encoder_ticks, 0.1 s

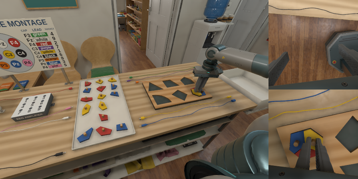R joints 97 92 -101 95 -91 86 -142, 428 -685 51, 0 0 -100, 58 82 0, 12. L joints -5 120 12 130 117 -76 41, 390 410 228, 0 0 -100, 0 -100 0, 128. Torso joints 623. Base. Head -29 41. Camera 127 -42 557, 66 -36 -66, -48 -88 0
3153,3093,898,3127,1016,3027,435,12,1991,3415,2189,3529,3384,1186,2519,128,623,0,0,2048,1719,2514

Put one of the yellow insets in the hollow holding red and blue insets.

3152,3093,897,3126,1016,3024,435,7,1991,3415,2189,3529,3384,1186,2519,128,623,0,0,2048,1719,2514
